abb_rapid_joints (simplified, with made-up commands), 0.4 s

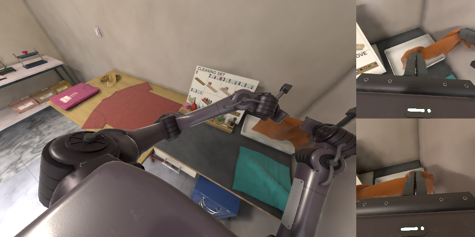R joints 26 -2 -7 98 19 -61 -10, 714 -205 253, 88 -5 -47, -6 -100 0, 3. L joints 52 9 -43 83 -38 -56 -115, 691 -64 249, 75 -33 -57, -40 -91 0, 2. Torso joints 814. Base. Head 38 48. Camera 120 47 643, 52 41 -75, 62 -79 0
T_ROB_R: MoveAbsJ [25.6,-1.9,-7.3,98.2,18.7,-60.9,-10.0], v10, fine, tool0;
T_ROB_R: g_MoveTo 2.5;
T_ROB_L: MoveAbsJ [52.3,9.2,-43.3,83.0,-37.7,-56.3,-114.6], v10, fine, tool0;
T_ROB_L: g_MoveTo 2.2;
Set_torso [813.9];
Set_base [0.0,0.0,0.0];
Set_head [38.2,48.2];

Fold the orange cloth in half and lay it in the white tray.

T_ROB_R: MoveAbsJ [25.6,-1.8,-7.5,98.2,19.0,-60.9,-9.9], v10, fine, tool0;
T_ROB_R: g_MoveTo 3.3;
T_ROB_L: MoveAbsJ [52.2,9.3,-43.3,83.1,-37.7,-56.2,-114.6], v10, fine, tool0;
T_ROB_L: g_MoveTo 3.0;
Set_base [-0.2,-0.1,0.0];
